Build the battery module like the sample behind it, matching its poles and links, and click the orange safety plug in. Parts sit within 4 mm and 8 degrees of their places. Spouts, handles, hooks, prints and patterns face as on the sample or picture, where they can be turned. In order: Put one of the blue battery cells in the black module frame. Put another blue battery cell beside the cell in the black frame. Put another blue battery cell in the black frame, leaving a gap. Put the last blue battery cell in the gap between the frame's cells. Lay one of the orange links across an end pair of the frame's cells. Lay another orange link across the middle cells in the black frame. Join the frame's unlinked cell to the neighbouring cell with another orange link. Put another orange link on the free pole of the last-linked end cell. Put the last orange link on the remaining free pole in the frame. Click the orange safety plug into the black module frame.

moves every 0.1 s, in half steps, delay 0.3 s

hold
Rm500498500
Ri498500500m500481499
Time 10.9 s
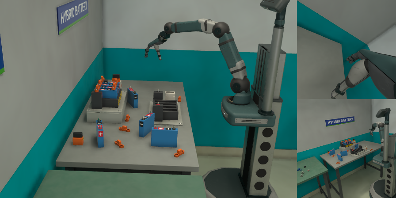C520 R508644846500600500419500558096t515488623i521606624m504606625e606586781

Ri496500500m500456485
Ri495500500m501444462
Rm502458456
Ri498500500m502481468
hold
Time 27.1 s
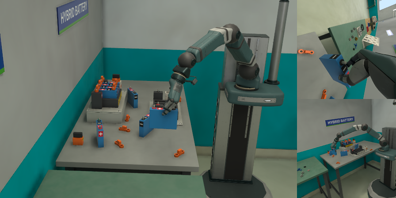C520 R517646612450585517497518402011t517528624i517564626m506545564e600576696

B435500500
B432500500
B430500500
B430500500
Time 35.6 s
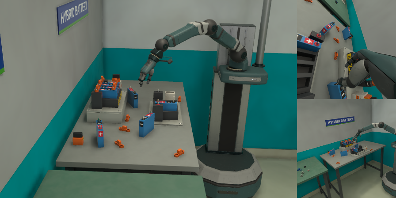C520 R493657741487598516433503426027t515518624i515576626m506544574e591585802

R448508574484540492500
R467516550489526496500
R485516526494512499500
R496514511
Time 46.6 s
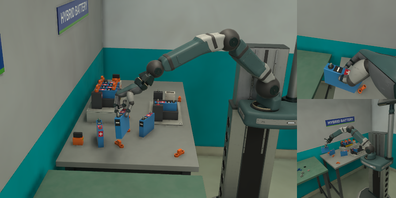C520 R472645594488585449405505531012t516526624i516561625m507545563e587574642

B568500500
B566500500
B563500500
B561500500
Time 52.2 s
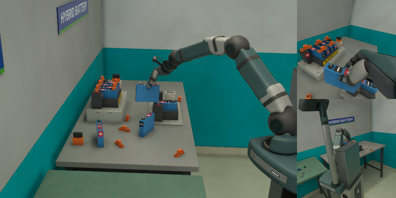C520 R500645696448585492493505600012t516526624i516561625m507545563e588574607

R569498576499514497500
R572506578499514497500
R570524570498514499500
R563540561498512499500t504534486
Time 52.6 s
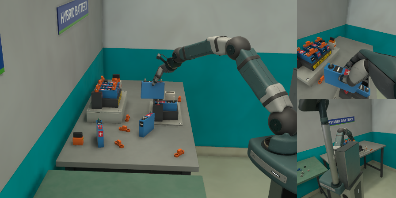C520 R509644706448585495500506600012t516526624i516561625m507545563e590576611

R547554542498508499500
R528558524500504500500
R511546509
R504528500
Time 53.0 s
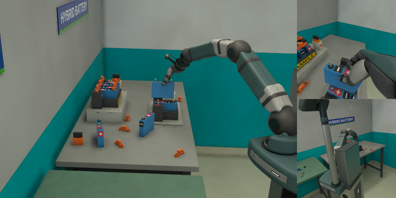C520 R523650721449586499510507599012t516526624i516561625m507545563e593582619

R503516499500500500500
R503508499
hold
hold
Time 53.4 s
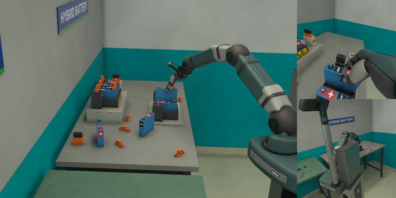C520 R527661725450586500512507599012t515527624i516561626m507545563e593586622

hold
hold
R500498500496502500500
R499500502493504500500
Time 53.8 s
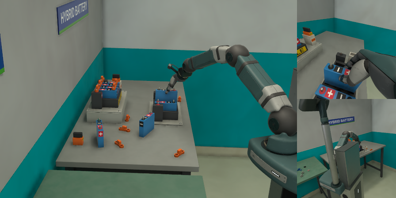C520 R527662725450587500512507599012t515527624i516561626m507545563e593587623

R499500502495504501500
R499498502495504501500
R500502500497502501500
R501508498
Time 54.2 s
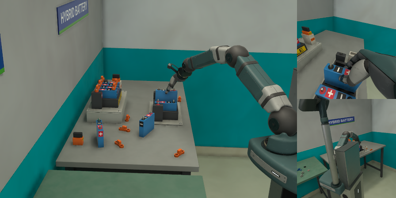C520 R527663725450587499513509599012t515527624i516561626m507545563e593588623

R501512498
R499510497
hold
hold
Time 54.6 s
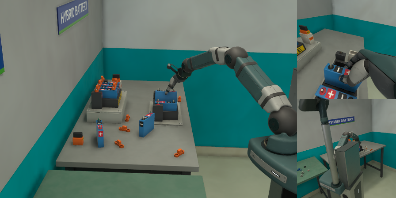C520 R527665726450586498515511598012t515527624i516561626m507545563e592589624

hold
R500500496
R501504491
R499506490
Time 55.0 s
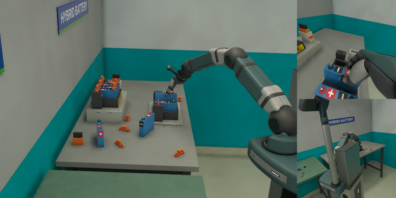C520 R526666725449586498515511598012t515527624i516561626m507545563e592590624

R499506490
R496508488
R496512488
R496518491
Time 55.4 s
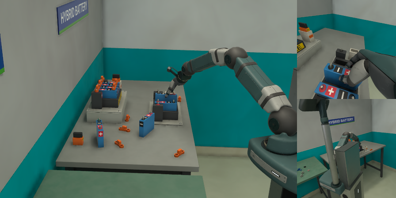C520 R527668725449586498515511598012t514527624i516561626m507545563e592590624

R496520491498500499500
R496520491
R495518492t507534486i505470486
R495514492
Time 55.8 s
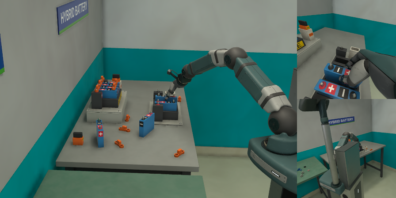C520 R527672724449586498515511598012t514527624i516561625m507545563e592590624

R495512492
hold
hold
R497506493t506526492i504477491
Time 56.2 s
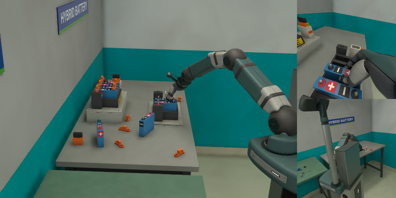C520 R526675723449586498514511598012t514526624i516561625m507545563e591591625

Rt502509498i501492498
Rt499499500i498501500
Rt497498500i493504500
Rt499496499i499505500
